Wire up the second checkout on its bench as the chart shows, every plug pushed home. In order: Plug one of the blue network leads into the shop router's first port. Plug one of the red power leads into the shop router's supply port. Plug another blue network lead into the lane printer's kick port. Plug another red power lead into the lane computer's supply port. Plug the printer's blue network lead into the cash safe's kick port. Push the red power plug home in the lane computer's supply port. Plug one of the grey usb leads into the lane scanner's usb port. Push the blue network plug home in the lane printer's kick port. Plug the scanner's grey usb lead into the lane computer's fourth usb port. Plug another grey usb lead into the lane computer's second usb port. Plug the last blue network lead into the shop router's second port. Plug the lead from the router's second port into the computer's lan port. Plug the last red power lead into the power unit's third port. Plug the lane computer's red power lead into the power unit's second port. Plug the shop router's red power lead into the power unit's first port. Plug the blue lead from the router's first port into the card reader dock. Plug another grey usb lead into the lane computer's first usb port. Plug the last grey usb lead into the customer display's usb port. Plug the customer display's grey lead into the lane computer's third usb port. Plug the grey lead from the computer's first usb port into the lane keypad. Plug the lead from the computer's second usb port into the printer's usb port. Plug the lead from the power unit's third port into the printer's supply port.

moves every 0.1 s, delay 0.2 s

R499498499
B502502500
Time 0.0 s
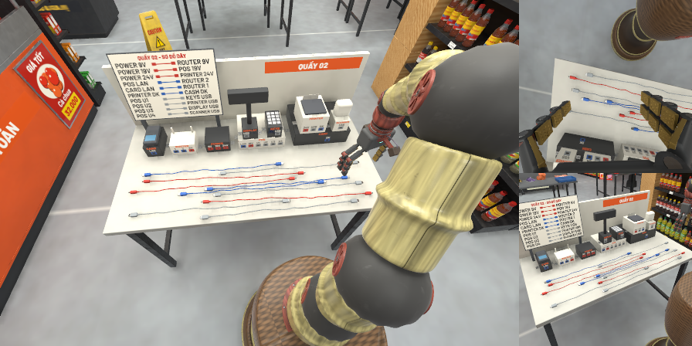C555 R585662371500600500407500464132e549534292

B509506500
B518512500
R497499500 B526518500
B532523500
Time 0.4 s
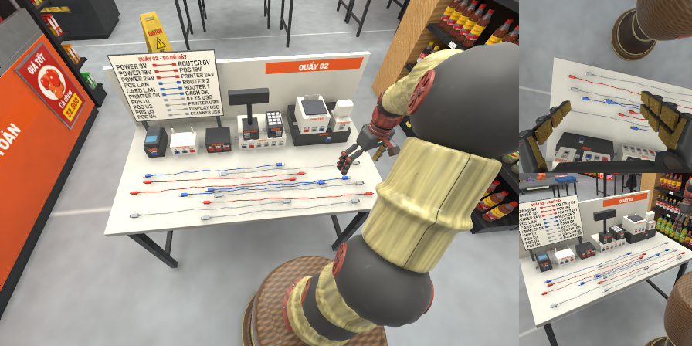C555 R584662372499600500407499464132e548534293

B537527500
B540529500
B540528500
B538527500
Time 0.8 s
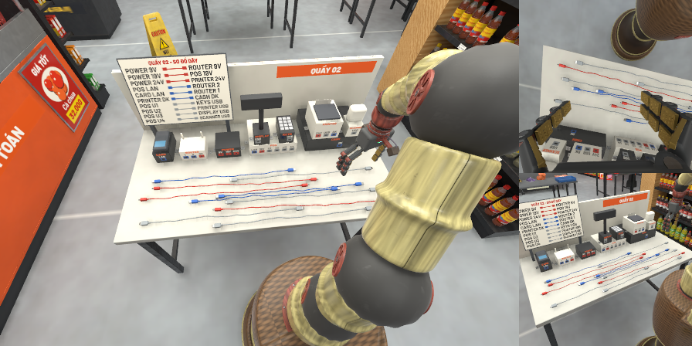C555 R584662371500600500407500464132e550534291

B534524500
B528520500
B520515500
B512508500
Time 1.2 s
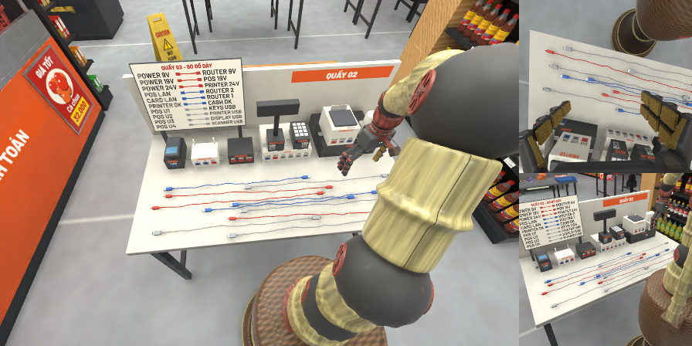C555 R586662370500600499407500464132e551534290

hold
hold
hold
hold
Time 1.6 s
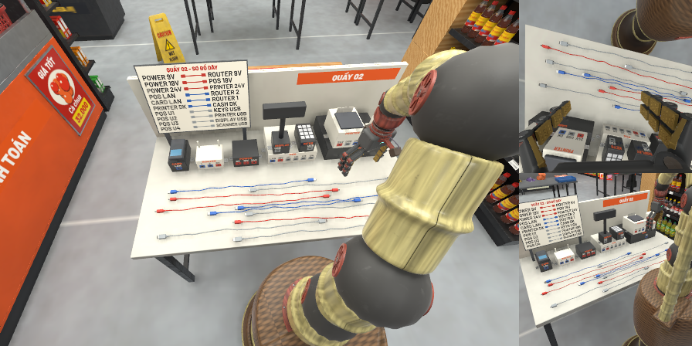C555 R586661370500600500407500464132e549534291

hold
hold
hold
hold
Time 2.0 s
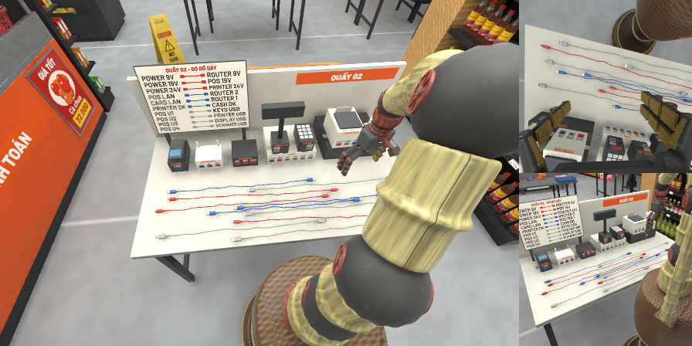C555 R585662371500600499407500464132e549534292

R497502501500503500460
R494506504500508500460
R490511507500513500460
R487515510501518500500
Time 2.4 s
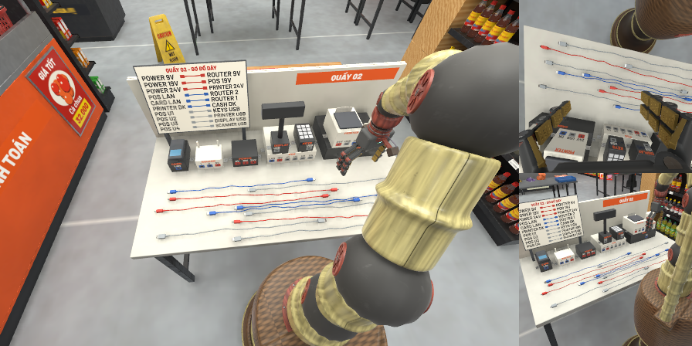C555 R584663372500600499405500468132e549534293

R484521513501523500500
R483524515501526500500
R482525516501527500500
R482526516501527501460
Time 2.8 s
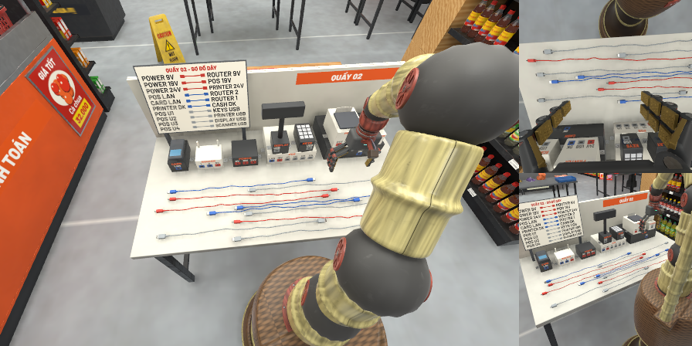C555 R579671377500600499400500497132e549537298

R482526515501527501460
R482527514501528500460
R483527514501528500460
R483527514501527500460
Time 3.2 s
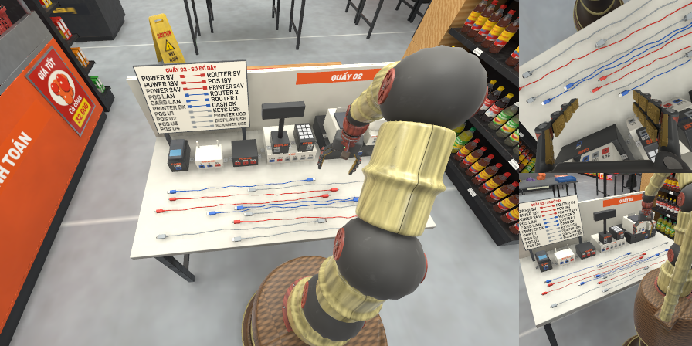C555 R571683384500600499408500538104e549543308

R484528514501527500460
R485529513501528500500
R485529512501528501500
R485528513501527501500
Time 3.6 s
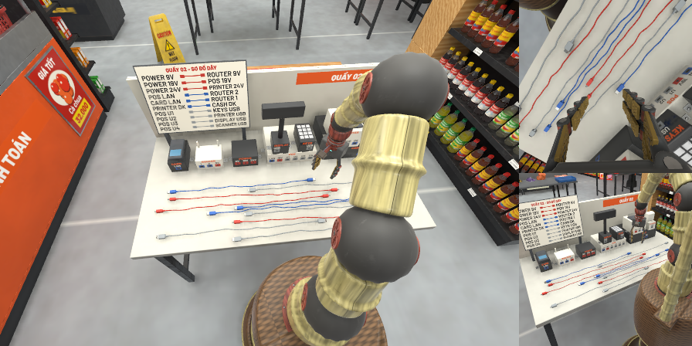C555 R565696391500600499431501573067e548550319

R486528512501526500500
R486526511501525500500
R488522509501522500500
R491517508501518500500
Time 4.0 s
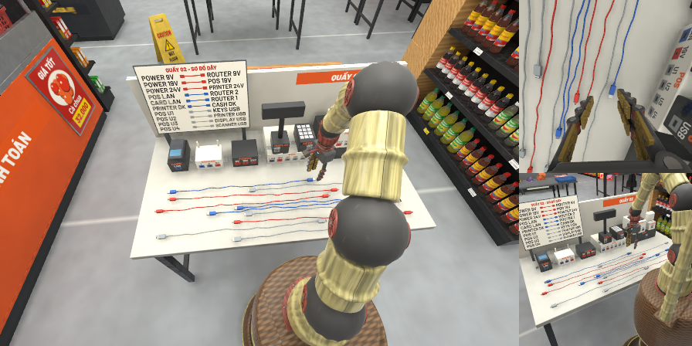C555 R559709396500600499465501594050e547558329

R494511505501512500500
R496506503501507500500
R498502500501504500500
hold
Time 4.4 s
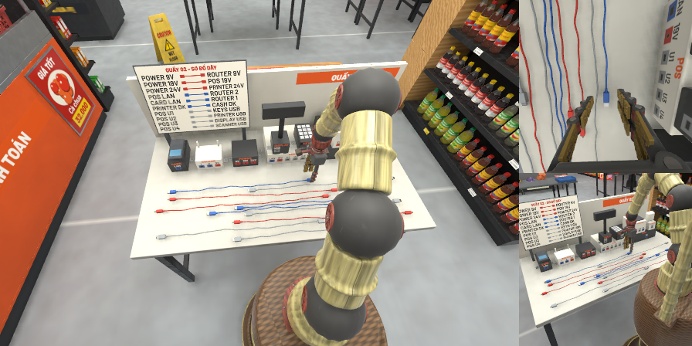C555 R555716400500600500488500599050e545564335

hold
R499498499
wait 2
R499497498
R499496498
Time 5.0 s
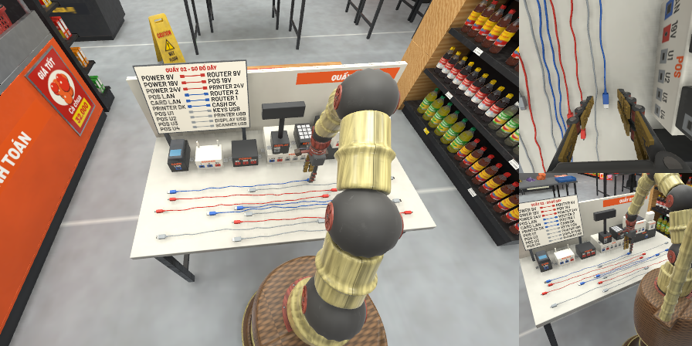C555 R555717400500600500491500600050e545565335

hold
hold
hold
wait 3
R499504499500500500478
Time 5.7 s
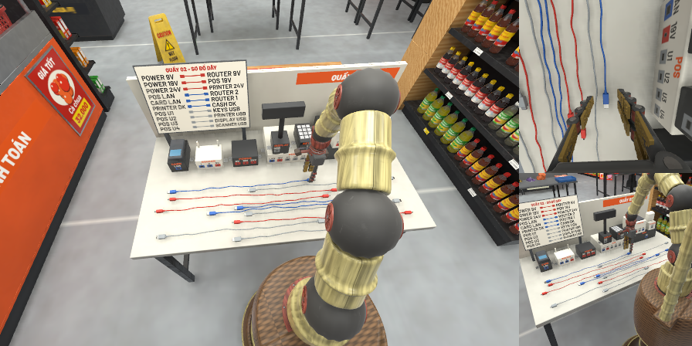C555 R555716400500600500491500600050e545565335

R500510499
R500516499
R500517499
R499514498
R499509498
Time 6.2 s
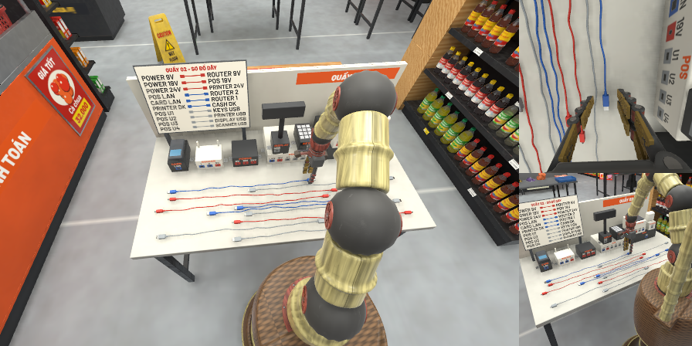C555 R555721400500600500491500600048e545568337

hold
hold
R500500499
R500499499500500500472
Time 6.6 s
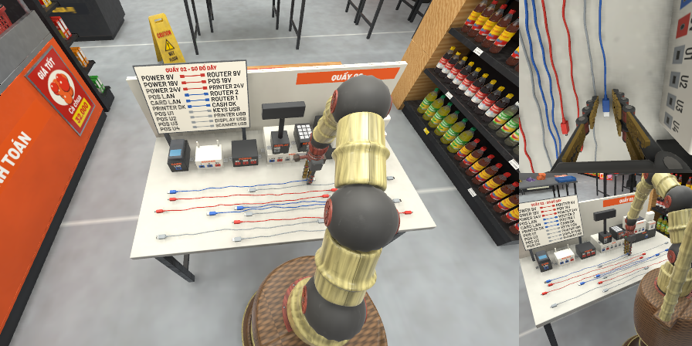C555 R555725400500600500491500600028e545571339

hold
hold
hold
hold
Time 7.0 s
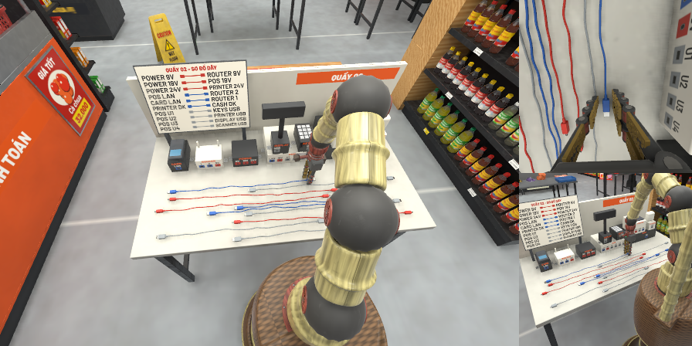C555 R555726400500600500491500600028e546571340

hold
hold
hold
hold
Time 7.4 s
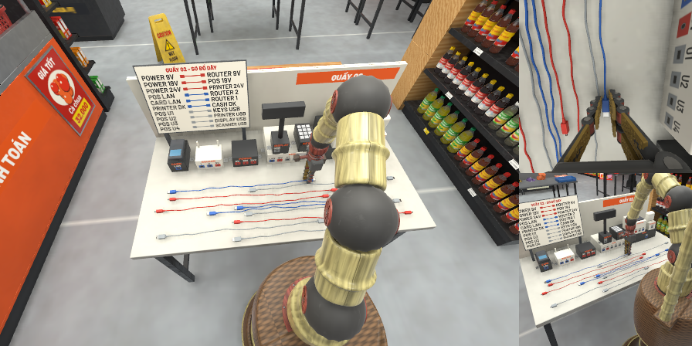C555 R555726400500600500491500600014e546571340

hold
hold
hold
R499491499
R498481499501499500500
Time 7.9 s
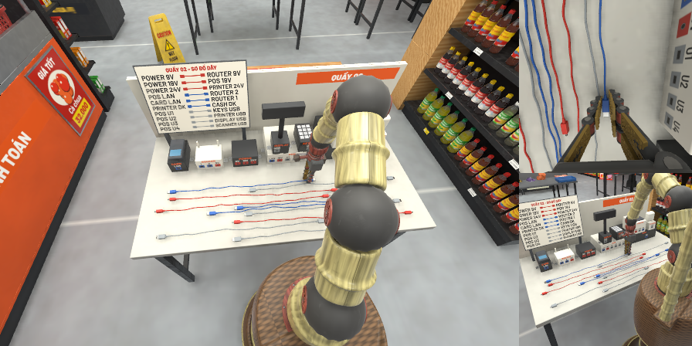C555 R555726400500600500491500600014e546571340

R494468498501495500500
R488460496500491500500
R472456495499486500500
R457458495499482500500
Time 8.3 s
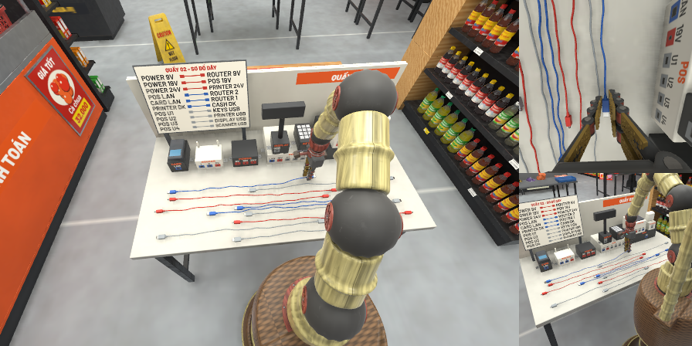C555 R553717399500600501486499599014e544566335

R448461495499480500500
R445465494499480500500
R442473493499480500500
R440480494499480501500
